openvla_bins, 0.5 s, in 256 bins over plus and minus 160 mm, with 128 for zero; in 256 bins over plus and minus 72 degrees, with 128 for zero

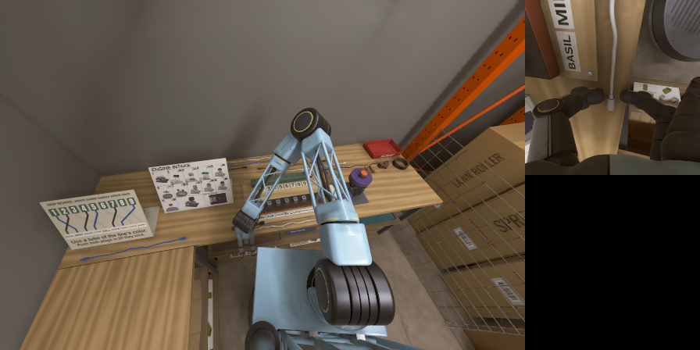R -103 323 1004, -10 45 89, 17 89 -43, 23, tips 0 -24 158, 30 125 157, 0 22 160, -30 125 157. Base. Head 3 53. Camera 1004, 0 -60 -80

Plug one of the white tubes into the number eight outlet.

125 129 128 109 114 135 38 128 128 128 128 128 128 128 128 128 128 128 128 128 128 128 128 128
